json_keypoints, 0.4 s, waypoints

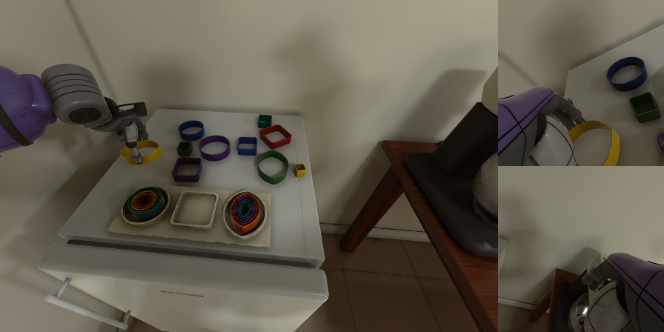R 468 -201 426, 0 0 -100, 100 0 0, 96, tips 15 -12 123, 21 106 124, 4 106 125, -13 107 122. L 425 465 58, 0 0 -100, -76 -65 0, 66, tips 15 -6 124, 24 -86 125, 6 -87 125, -10 -40 61. Base. Head 26 45. Camera 178 35 401, 64 31 -70, 44 -90 0
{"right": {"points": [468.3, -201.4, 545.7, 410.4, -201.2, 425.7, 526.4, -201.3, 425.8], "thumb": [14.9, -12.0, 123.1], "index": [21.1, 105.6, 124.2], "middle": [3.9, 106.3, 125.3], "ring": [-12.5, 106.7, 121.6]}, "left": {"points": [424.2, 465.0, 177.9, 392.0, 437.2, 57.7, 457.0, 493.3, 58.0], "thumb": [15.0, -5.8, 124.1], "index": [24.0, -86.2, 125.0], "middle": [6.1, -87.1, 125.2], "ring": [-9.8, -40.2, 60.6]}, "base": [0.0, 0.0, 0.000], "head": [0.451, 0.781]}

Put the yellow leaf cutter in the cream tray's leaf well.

{"right": {"points": [468.2, -201.3, 545.7, 410.3, -201.2, 425.7, 526.3, -201.2, 425.8]}, "left": {"points": [419.5, 404.8, 195.9, 385.4, 392.9, 76.0, 452.7, 416.9, 75.8], "thumb": [15.4, -15.9, 124.1], "index": [23.5, -81.1, 125.0], "middle": [6.1, -82.8, 125.0], "ring": [-9.8, -41.2, 57.1]}, "base": [0.0, 0.2, 0.000], "head": [0.453, 0.781]}
